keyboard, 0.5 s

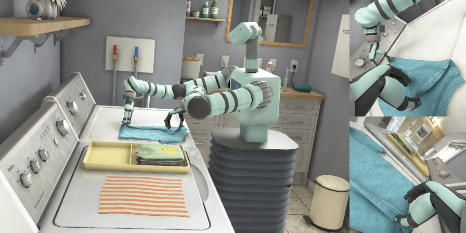R -185 511 1728, -1 100 -9, -8 -9 -99, 39, tips 13 14 104, 18 65 106, 4 65 106. L 40 510 1715, 0 100 1, 94 0 -33, 38, tips 13 -15 104, 18 -65 105, 4 -66 105. Base. Camera 529, 2 26 97, 100 -8 0

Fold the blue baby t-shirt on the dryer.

R> d33 r43 w25 i3 e4 z3 L> a38 r42 s38 e11 x4 thumb -1 4 1 index 0 0 1 middle 0 3 1
